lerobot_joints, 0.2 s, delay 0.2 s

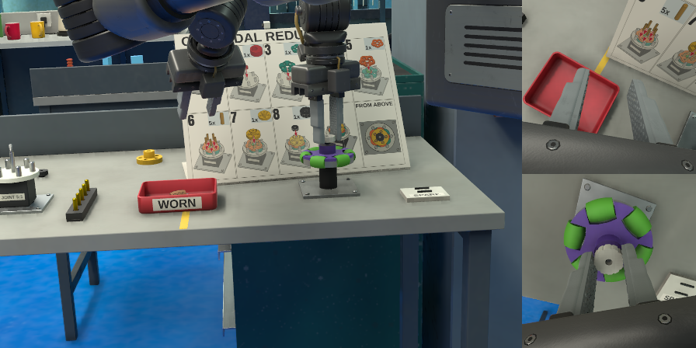R joints 96 4 -113 67 -71 14 -24, 605 -93 947, 0 0 -100, -3 -100 0, 25. L joints 76 21 -73 86 -66 -42 -57, 697 103 1008, 64 -16 -75, -25 -97 0, 38. Torso joints 788. Base. Camera -414 754 1236, 79 -55 -26, -58 -81 -4
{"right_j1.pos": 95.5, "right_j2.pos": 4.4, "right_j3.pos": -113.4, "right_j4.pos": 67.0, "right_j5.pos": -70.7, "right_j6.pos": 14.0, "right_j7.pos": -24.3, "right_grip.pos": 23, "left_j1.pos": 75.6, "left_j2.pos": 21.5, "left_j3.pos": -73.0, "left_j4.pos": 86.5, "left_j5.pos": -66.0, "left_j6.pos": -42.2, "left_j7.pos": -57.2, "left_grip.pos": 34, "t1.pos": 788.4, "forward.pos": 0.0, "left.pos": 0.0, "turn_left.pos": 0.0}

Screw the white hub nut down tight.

{"right_j1.pos": 94.7, "right_j2.pos": 4.5, "right_j3.pos": -111.8, "right_j4.pos": 66.5, "right_j5.pos": -72.1, "right_j6.pos": 12.7, "right_j7.pos": 29.0, "right_grip.pos": 15, "left_j1.pos": 75.5, "left_j2.pos": 21.5, "left_j3.pos": -72.9, "left_j4.pos": 86.4, "left_j5.pos": -65.8, "left_j6.pos": -42.2, "left_j7.pos": -57.4, "left_grip.pos": 34, "t1.pos": 789.1, "forward.pos": 0.0, "left.pos": 0.0, "turn_left.pos": 0.0}
